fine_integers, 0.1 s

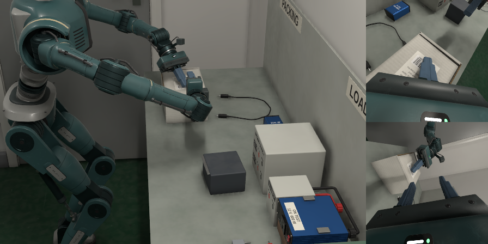R 501 -192 211, -5 100 -7, 0 7 100, 60. L 496 -21 129, 40 -66 -64, -86 -52 0, 0. Base. Camera 343 -1815 1013, 7 86 -50, 100 -8 0
50119,-19152,21073,467,-22753,-21154,6045,49581,-2114,12903,21964,-12406,10263,0,0,0,0

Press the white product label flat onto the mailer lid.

50150,-19150,21062,460,-22736,-21169,6045,49428,-659,15499,22001,-12442,10248,4000,3,15,1
